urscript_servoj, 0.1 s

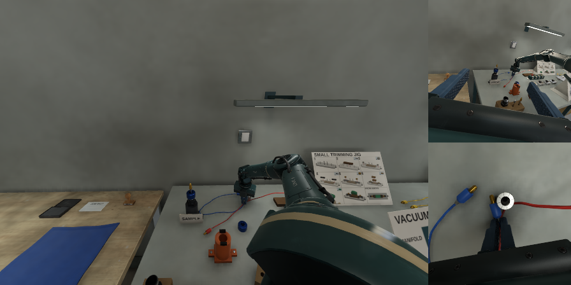R joints 83 74 -123 52 -72 53 50, 375 -695 18, 4 -14 -99, -97 -25 -1, 6. L joints 25 25 7 131 -83 76 -21, 383 111 400, 28 -96 -7, -96 -28 -3, 110. Torso joints 470. Base. Head -51 18. Camera 88 -73 592, 60 -74 -32, -78 -63 0
servoj([1.4458, 1.2984, -2.1390, 0.9018, -1.2484, 0.9235, 0.8738]) # right
rq_move(241) # right
servoj([0.4445, 0.4410, 0.1175, 2.2947, -1.4560, 1.3255, -0.3720]) # left
rq_move(0) # left
set_torso([0.470])
set_base([0.000, 0.000, 0.0000])
set_head([-0.8879, 0.3213])

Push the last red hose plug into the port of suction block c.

servoj([1.4897, 1.3271, -2.1463, 0.9779, -1.3118, 0.9346, 0.9376]) # right
rq_move(254) # right
set_base([0.000, 0.000, -0.0001])
